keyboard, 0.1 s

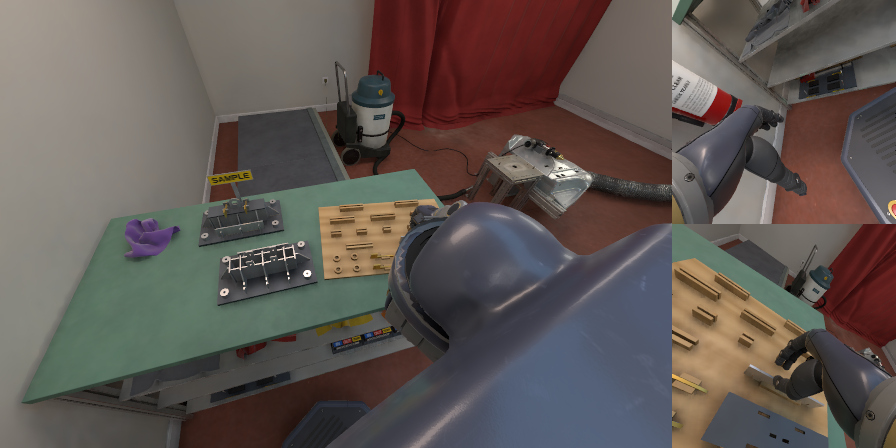R 285 658 569, -10 99 8, -11 -9 99, 15, tips 15 32 124, 23 62 125, 7 62 125, -10 40 66, -21 39 59. L -236 989 -227, 0 100 0, 70 0 -71, 96, tips 15 12 123, 21 -106 124, 4 -106 125, -13 -107 122, -28 -104 102. Base. Head -45 48. Camera 1605, 0 74 67, 100 0 0

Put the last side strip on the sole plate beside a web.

R> d5 f3 w1 x1
